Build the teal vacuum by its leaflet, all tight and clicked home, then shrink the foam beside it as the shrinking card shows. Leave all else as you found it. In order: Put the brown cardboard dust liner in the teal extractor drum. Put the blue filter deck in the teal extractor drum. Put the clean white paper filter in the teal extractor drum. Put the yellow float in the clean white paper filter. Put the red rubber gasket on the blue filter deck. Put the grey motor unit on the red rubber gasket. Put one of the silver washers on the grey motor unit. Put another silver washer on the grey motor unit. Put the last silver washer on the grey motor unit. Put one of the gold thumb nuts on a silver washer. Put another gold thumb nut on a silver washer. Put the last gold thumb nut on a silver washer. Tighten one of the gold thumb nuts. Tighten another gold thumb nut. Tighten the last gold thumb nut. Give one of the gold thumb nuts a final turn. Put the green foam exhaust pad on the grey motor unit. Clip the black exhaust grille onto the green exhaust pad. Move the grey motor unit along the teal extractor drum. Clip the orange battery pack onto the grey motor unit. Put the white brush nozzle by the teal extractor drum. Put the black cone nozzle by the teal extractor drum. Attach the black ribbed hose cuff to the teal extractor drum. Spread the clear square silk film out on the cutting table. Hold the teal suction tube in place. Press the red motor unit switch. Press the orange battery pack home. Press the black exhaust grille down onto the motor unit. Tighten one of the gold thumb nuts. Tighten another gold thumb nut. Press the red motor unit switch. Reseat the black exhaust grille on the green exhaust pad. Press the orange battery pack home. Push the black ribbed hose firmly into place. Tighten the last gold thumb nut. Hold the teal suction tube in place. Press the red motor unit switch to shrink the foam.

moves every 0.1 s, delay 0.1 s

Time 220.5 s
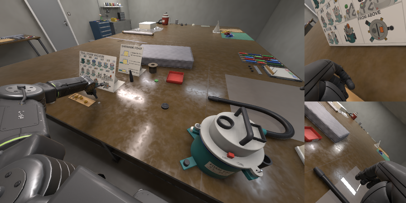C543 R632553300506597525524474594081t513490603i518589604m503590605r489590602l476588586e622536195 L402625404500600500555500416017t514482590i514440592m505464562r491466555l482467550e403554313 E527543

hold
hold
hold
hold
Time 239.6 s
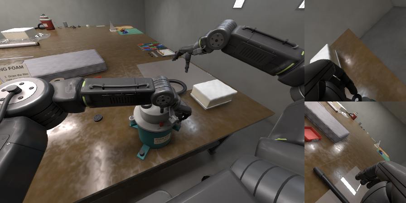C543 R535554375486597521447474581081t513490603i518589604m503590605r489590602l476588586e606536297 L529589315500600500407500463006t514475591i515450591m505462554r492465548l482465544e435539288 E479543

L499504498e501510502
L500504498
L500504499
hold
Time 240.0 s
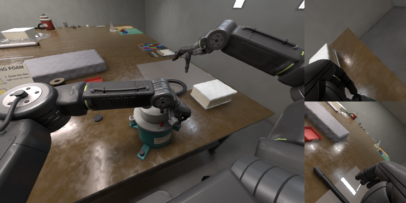C543 R535554375486597521447474581081t513490603i518589604m503590605r489590602l476588586e606536297 L529591315500600500407500464006t514475591i515450591m505462554r492465548l482465544e435543288 E479543

hold
hold
Lt501496499i500503499
Lt500499500i500501500
L500500498t500501500i500499500
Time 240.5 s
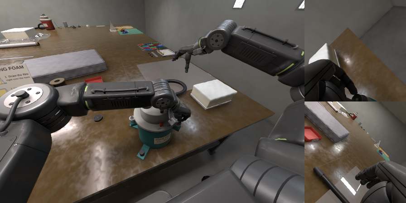C543 R535554375486597521447474581081t513490603i518589604m503590605r489590602l476588586e606536297 L529591315500600500407500464006t514475591i515450591m505462554r492465548l482465544e435543288 E479543

Lt500501500i500498500
Lt500502500i500497500
Lt500503500i500497500
Lt499506500i499493500m500500501r500500501l500500501
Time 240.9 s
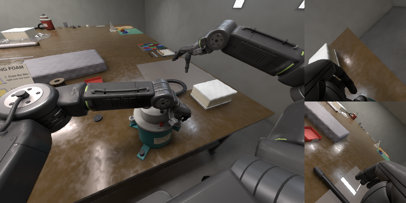C543 R535554375486597521447474581081t513490603i518589604m503590605r489590602l476588586e606536297 L529591315500600500407500464009t514477591i515448591m505462554r492465548l482465544e435543288 E479543

Li499492500m500501504r500500503l500502502
Lt500503499m500501506l500501502
Lm500501506r500500503l501502503
Lm500500504
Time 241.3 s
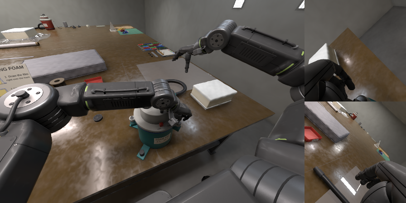C543 R535554375486597521447474581081t513490603i518589604m503590605r489590602l476588586e606536297 L529591315500600500407500464018t513482591i514440591m505464559r492465551l482466546e435543288 E479543

L499500499l501501502
Lm500500501r500500502
Lm500500501l500500501
Ll500500501
L499495498r500501501l500500501
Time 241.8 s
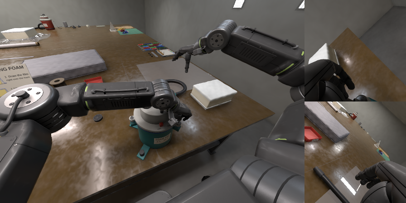C543 R535554375486597521447474581081t513490603i518589604m503590605r489590602l476588586e606536297 L529592315500600500407500464018t514482590i514440591m505464562r492465554l483468548e435543288 E479543

L499488498l500500501
L500479498
L500474498r500501501
L500479498
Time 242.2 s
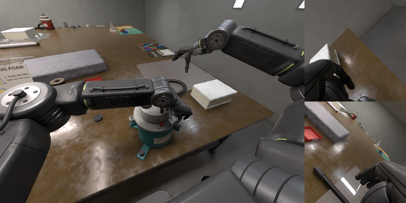C543 R535554375486597521447474581081t513490603i518589604m503590605r489590602l476588586e606536297 L529588315500600500407500463018t514482590i514440591m505464562r492466555l482468549e435542288 E479543

hold
hold
hold
hold
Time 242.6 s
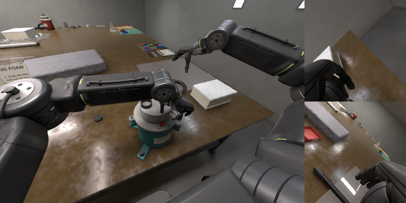C543 R535554375486597521447474581081t513490603i518589604m503590605r489590602l476588586e606536297 L529583315500600500407500464018t514482590i514440591m505464562r492466556l482468550e435540288 E479543

hold
hold
L498499498
hold
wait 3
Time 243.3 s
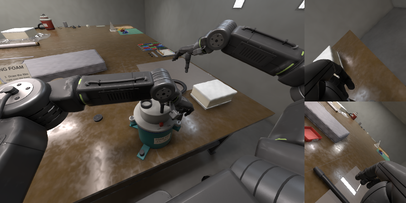C543 R535554375486597521447474581081t513490603i518589604m503590605r489590602l476588586e606536297 L529583315500600500407500464018t514482590i514440591m505464562r492466556l482468550e434540288 E479543

R500482499 L491477497500498500500t500499500e495486496
R500468499 L481455496500497500500e485466488
R499469498 L466442495500494500500e474459482
R499481498 L455442494500492500500e465465478
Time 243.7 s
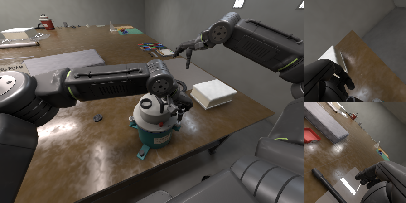C543 R535548375486597521447474581081t513490603i518589604m503590605r489590602l476588586e605534297 L525575314500600500408500461017t514481590i514440591m505464562r492466556l482468550e432535286 E479543

R499493498 L445450493499491500500e457475475
L439460493499490500500e452486474
L433480492499489500500e446500473
L429499492500488500500
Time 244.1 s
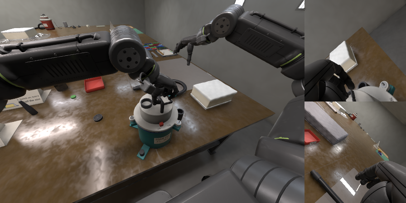C543 R535545375486597521447474581081t513490603i518589604m503590605r489590602l476588586e604533297 L507558313500600500413500451017t514481590i514440591m505464562r492466556l482468550e418525278 E479543

L427515491500488501500
L427524491499487501500
L428528491499488501500
L429529491499488501500e453523455
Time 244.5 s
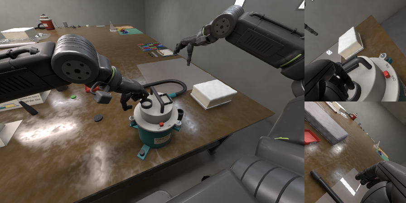C543 R535545375486597521447474581081t513490603i518589604m503590605r489590602l476588586e605533297 L483563310501600500421501439017t514481590i514440591m505464562r492466556l482468550e399529267 E479543

L429530491499488501500e457523451
L429530491499488501500e461524448
L429530491500487500500e466526446
L429530491500487500500e471524444
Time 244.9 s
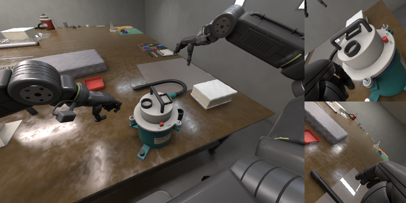C543 R535545375486597521447474581081t513490603i518589604m503590605r489590602l476588586e605533297 L456574308501600500432501427017t514481590i514440591m505464562r492466556l482468550e380540246 E479543

L429530491500488501500
L429530491499488501500
L429530491499488501500
L429529491499488501500
